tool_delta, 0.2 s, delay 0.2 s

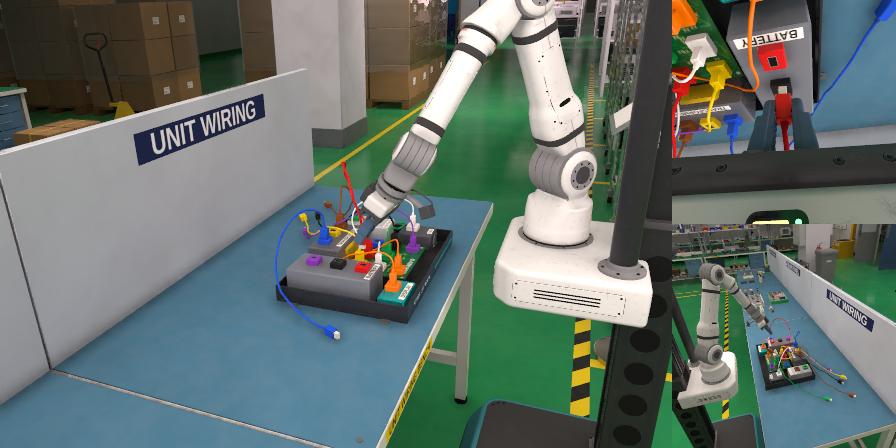R 38 473 1121, -46 86 24, -47 0 -88, 14. Base. Camera 636, -1 37 93, 100 4 0

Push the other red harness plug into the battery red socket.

R516490529495493491486
